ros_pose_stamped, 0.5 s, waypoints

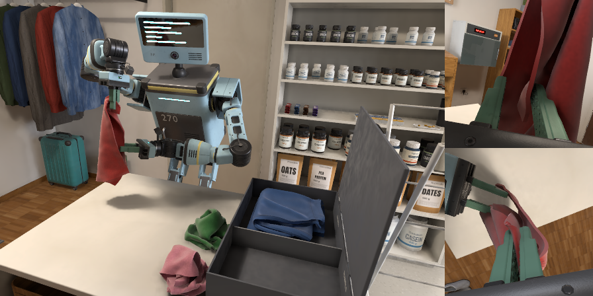R 548 -49 1221, 21 2 -98, 97 -8 21, 4. L 541 -36 1054, 76 -61 20, -63 -78 1, 30. Base. Camera 1453 667 1467, -90 -28 -35, -31 95 4
right_pose: {position: {x: 0.5477, y: -0.0488, z: 1.2206}, orientation: {x: 0.728, y: 0.677, z: 0.085, w: 0.064}}
right_gripper: {position: 0.0045}
left_pose: {position: {x: 0.5415, y: -0.0361, z: 1.0541}, orientation: {x: 0.597, y: -0.208, z: 0.730, w: 0.261}}
left_gripper: {position: 0.0297}
base: {forward: 0.0000, left: 0.0000, turn_left: 0.000}

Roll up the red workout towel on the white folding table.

right_pose: {position: {x: 0.5479, y: -0.0490, z: 1.2206}, orientation: {x: 0.727, y: 0.679, z: 0.085, w: 0.065}}
right_gripper: {position: 0.0006}
left_pose: {position: {x: 0.5445, y: -0.0421, z: 1.0556}, orientation: {x: 0.597, y: -0.208, z: 0.729, w: 0.261}}
left_gripper: {position: 0.0227}
base: {forward: 0.0000, left: -0.0001, turn_left: 0.000}
